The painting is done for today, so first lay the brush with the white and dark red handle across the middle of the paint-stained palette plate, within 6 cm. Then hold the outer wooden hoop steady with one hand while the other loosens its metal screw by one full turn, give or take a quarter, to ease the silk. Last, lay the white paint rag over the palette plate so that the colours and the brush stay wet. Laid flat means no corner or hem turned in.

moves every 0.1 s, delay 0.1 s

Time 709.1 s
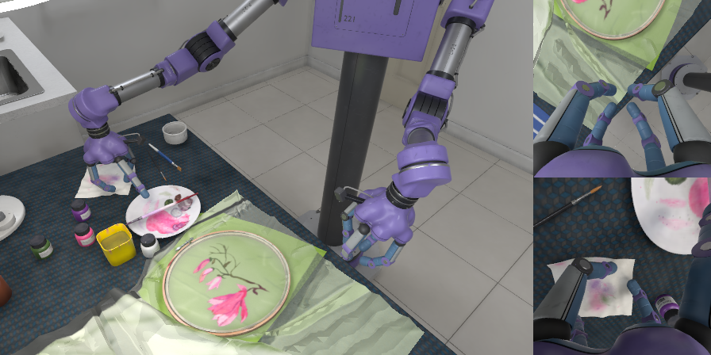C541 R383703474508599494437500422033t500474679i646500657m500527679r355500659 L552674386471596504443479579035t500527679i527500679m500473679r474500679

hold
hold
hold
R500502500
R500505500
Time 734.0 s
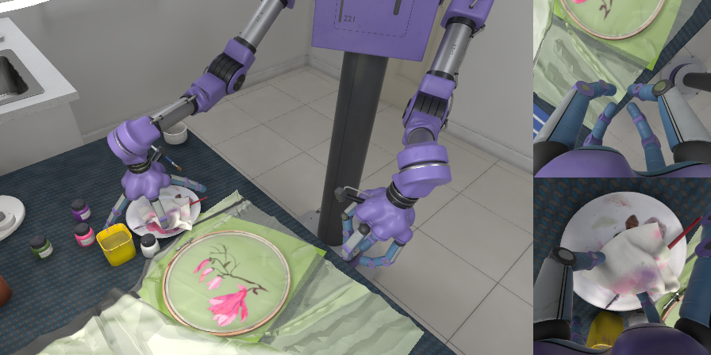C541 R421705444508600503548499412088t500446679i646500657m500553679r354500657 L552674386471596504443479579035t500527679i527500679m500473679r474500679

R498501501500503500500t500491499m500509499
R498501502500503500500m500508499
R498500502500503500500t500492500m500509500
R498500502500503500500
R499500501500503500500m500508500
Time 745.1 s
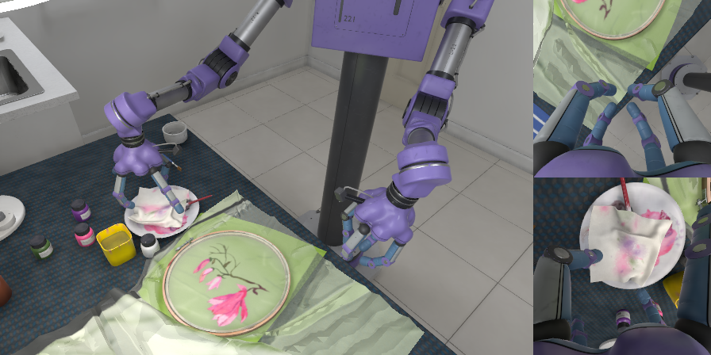C541 R412694453501600496439497421096t500442678i643500661m500556678r357500660 L552674386471596504443479579035t500527679i527500679m500473679r474500679

R501507500
Rr499500500
R500500500
hold
R500501500
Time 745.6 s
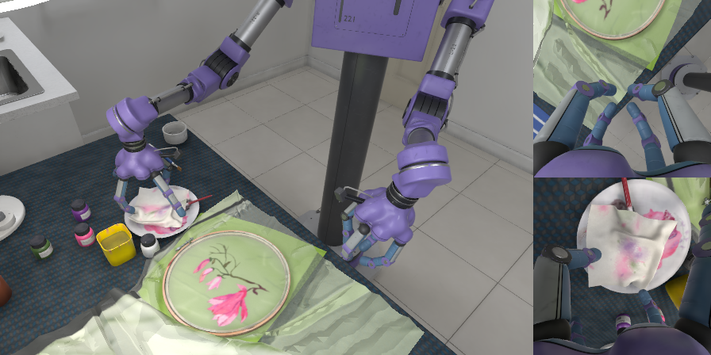C541 R413697453501600496440497420105t500438679i646500658m500562679r353500657 L552674386471596504443479579035t500527679i527500679m500473679r474500679

R500506500501500499500
R500511500
R500513499501500499500
R500512500t500498500m500502500
R499510500
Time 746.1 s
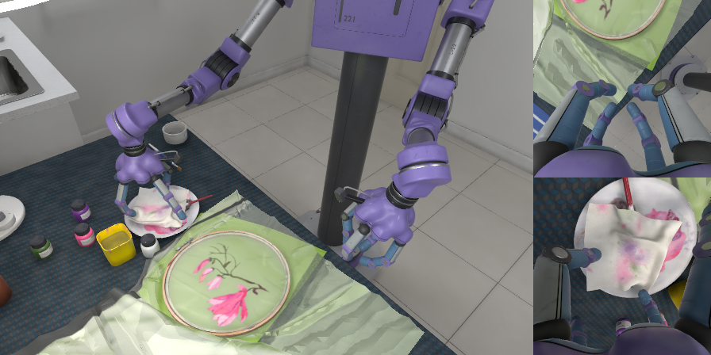C541 R413701453502600497440499420105t500438679i646500658m500562679r354500658 L552674386471596504443479579035t500527679i527500679m500473679r474500679

R500507500t500497500m500503500
R500504500
R500504500t500496500m500505500
R500503499m500506500
R500502498500499500500t500495500m500509500
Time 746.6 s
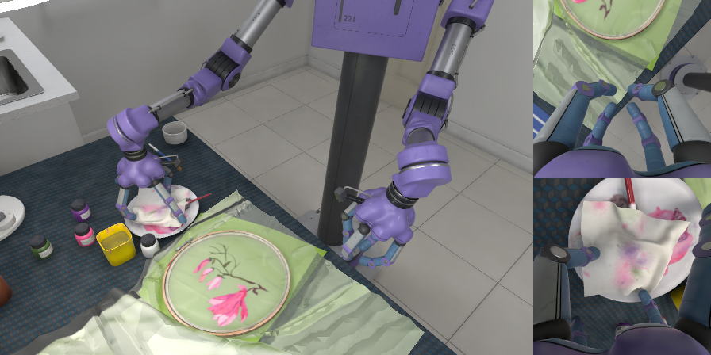C541 R412704453502600497440499420109t500435679i646500658m500563678r354500658 L552674386471596504443479579035t500527679i527500679m500473679r474500679

R500501497m500510501
R500501497500499500500t500494500m500512501
R500501497500498500500t500496500m500511501
R500501497499498500500t500496500m500511500
R500501496m500510500
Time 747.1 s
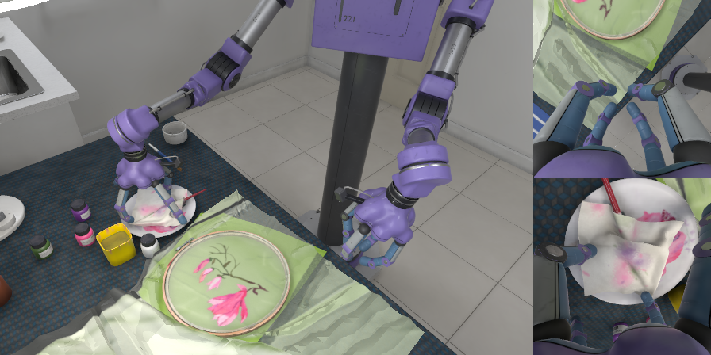C541 R412704451501600496442498419124t500428678i646500658m500572679r354500658 L552674386471596504443479579035t500527679i527500679m500473679r474500679

R499501497500499501500t500497500m500510500
R500500497500499501500
R500500497499499500500t500496500m500507500
R500500497499499500500
R499499497t500495500m500506500
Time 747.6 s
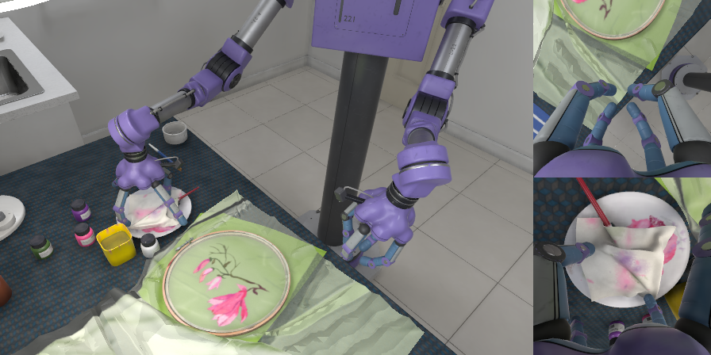C541 R412704450500600494443495418138t500424679i646500658m500581679r354500658 L552674386471596504443479579035t500527679i527500679m500473679r474500679

R500496498500499500500t500495500
R500491499t500494500m499506500
R500484500t500497500m499502500
R500478500t500499500m500497500
R500476500m500495500
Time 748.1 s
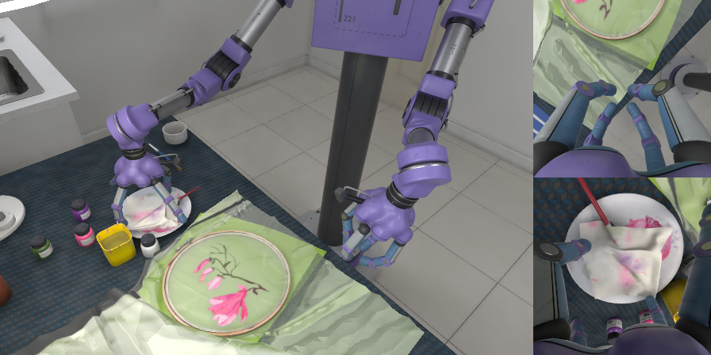C541 R412700449500600494444495417151t500417679i646500658m500587679r354500658 L552674386471596504443479579035t500527679i527500679m500473679r474500679

R501476500
R503476499501497500500
R505476498501493500500
R506480498502488500500
R507486498502484500500
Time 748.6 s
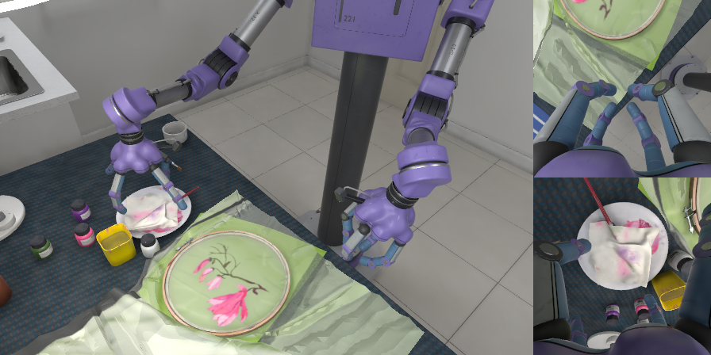C541 R413687448500600494448495415146t500417679i646500658m500583679r354500658 L552674386471596504443479579035t500527679i527500679m500473679r474500679

R508492498503483500500
R508494498503483501500
R508495498502484501500
R507496498502486500500
R505497499502490500500
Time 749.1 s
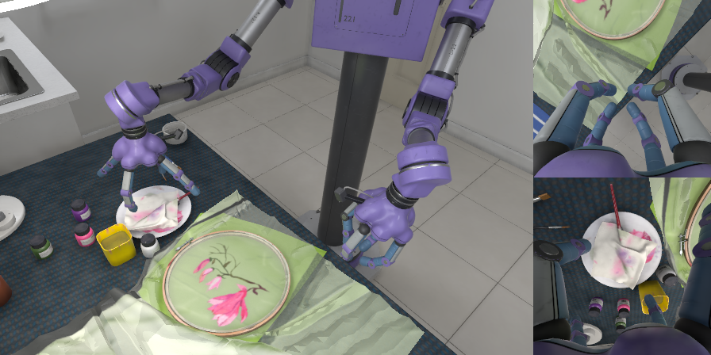C541 R417682448499600498476498403146t500417679i646500658m500583679r354500658 L552674386471596504443479579035t500527679i527500679m500473679r474500679

R503498499501493500500
hold
hold
hold
Rt500496501i495500504m500504501r505500504
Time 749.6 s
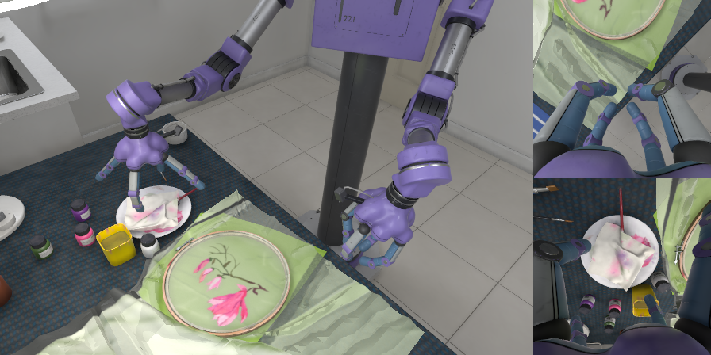C541 R419681447500600500488500401146t500417679i646500658m500583679r354500658 L552674386471596504443479579035t500527679i527500679m500473679r474500679

Rt500487502i484500512m500512502r516500512
Rt500481502i472500518m500520501r525500517
Rt500478499i470500517m500522499r530500516
Rt500488499i478500511
Rt500493499r513500505
Rt500495499
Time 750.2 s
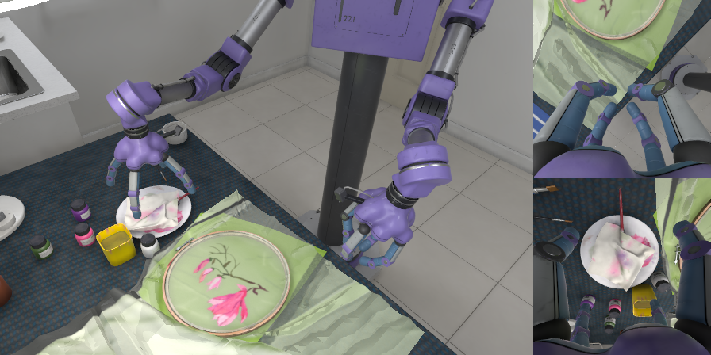C541 R419681447500600500487500401195t500393680i614500677m500607679r386500677 L552674386471596504443479579035t500527679i527500679m500473679r474500679

Rt500497500
Rt500507500i493500500m500494500r507500500
R499504500500498500500t500513500i487500500m500488500r513500500
R497508500500497500500m500489500r512500500
R497510500500496500500t500508500i489500500m500489500r512500500
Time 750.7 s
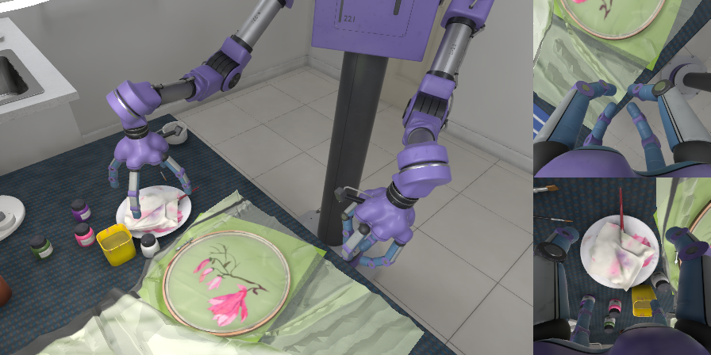C541 R419681447499600500488500401187t500397680i603500679m500603679r397500679 L552674386471596504443479579035t500527679i527500679m500473679r474500679

R497510500500496500500t500506500i489500500m500489500r512500500
R497510500500497500500t500505500i489500500m500489500r512500500
R497510499500497500500t500506500i489500500m500489500r512500500
R497510499500496500500t500507500i489500500m500489500r512500500
R497510500500496500500t500508500i489500500m500489500r512500500
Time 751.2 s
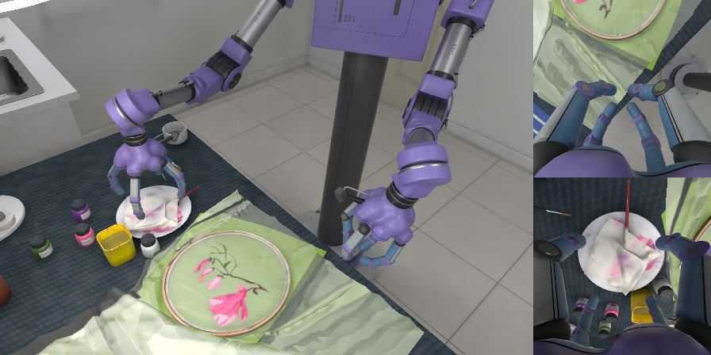C541 R417687447500600500495500400159t500408679i586500679m500586679r415500679 L552674386471596504443479579035t500527679i527500679m500473679r474500679

R497510500500497501500t500509500i489500500m500489500r512500500
R498510500500497501500t500509500i489500500m500489500r512500500
R499510500t500509500i488500500m500489500r512500500
R498509500500499500500t500509500i488500500m500488500r510500500
R499509500t500509500i495500500m500495500r505500500
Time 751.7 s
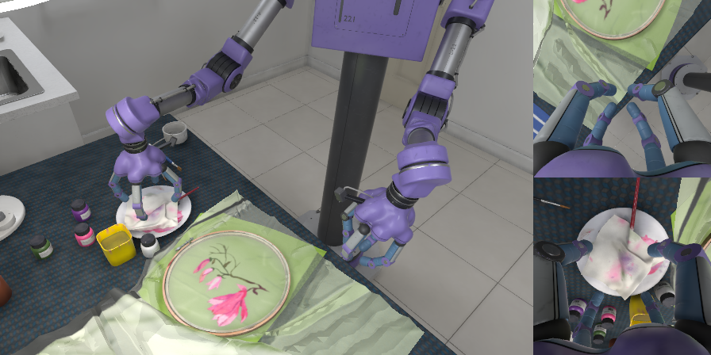C541 R415692447499600500501500400129t500421679i570500679m500570679r433500679 L552674386471596504443479579035t500527679i527500679m500473679r474500679

R499509499t500509500i495500500m500495500r503500500
R500509500t500511500i497500500m500497500
R500508500t500501499i496500499m500496499r504500499
Rt500505499i489500498m500489498r510500498
Rt500502500i498500500m500498500r502500500
